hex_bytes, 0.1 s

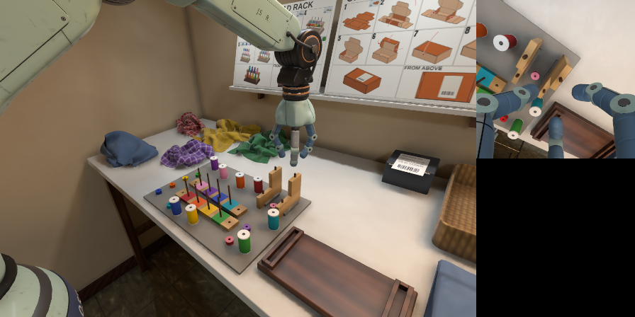R 121 282 542, -1 100 0, 78 1 -63, 44, tips 0 -30 147, 25 15 146, -26 15 146. Base. Camera 1228, -4 46 89, 100 8 0

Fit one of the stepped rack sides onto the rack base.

81380B876801805836B11800800800800800800800800800800800800
